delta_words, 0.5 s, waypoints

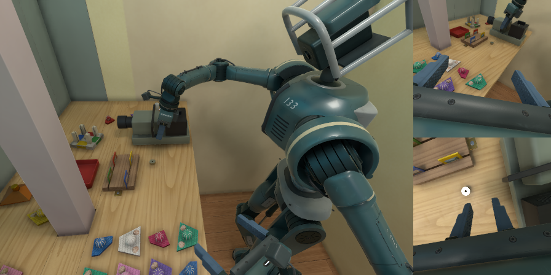R -147 501 683, -28 96 -3, -7 1 100, 34. L 64 423 234, -62 26 74, 78 9 62, 110. Base. Camera 1547, 4 60 80, 100 -7 0

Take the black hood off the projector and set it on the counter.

R right 79 up 62 away 146 tipnear 2 ccw 3 tipleft 28 L right 0 tipaway 0
